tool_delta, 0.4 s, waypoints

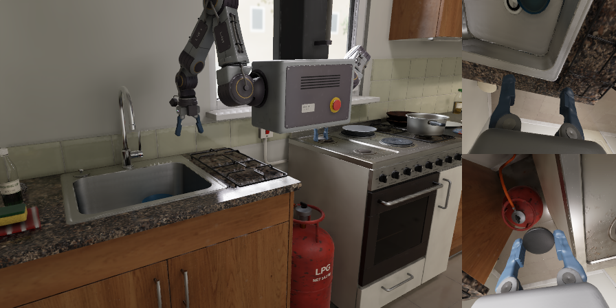R 435 372 1537, 3 100 -1, 91 -3 42, 44. L -154 238 1123, 0 100 0, 87 0 49, 72. Base. Camera 616, -1 28 96, 100 2 0

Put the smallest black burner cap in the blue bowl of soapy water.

R507479499503502511491 L500500500500500500500 B500500500
